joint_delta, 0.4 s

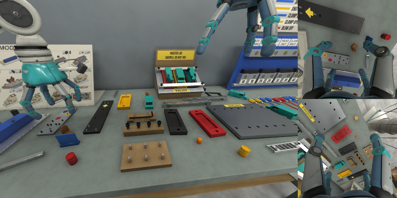R joints 77 76 -53 126 105 -98 -21, 354 -276 253, 0 0 -100, 0 100 0, 126, tips 0 -73 123, 72 0 123, 0 72 123, -72 0 123. L joints 70 38 -62 88 -102 93 -72, 492 152 98, -1 0 -100, -68 -73 1, 95, tips 0 56 123, 53 0 124, 0 -53 124, -53 0 124. Torso joints 487. Base. Head -18 28. Camera 164 -28 259, 84 -27 -47, -30 -95 0

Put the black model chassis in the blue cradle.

R500500500500500500500500r500500500 L554338460261480451323508t500503500i506500499m500494499r494500499 B500500500 E500500
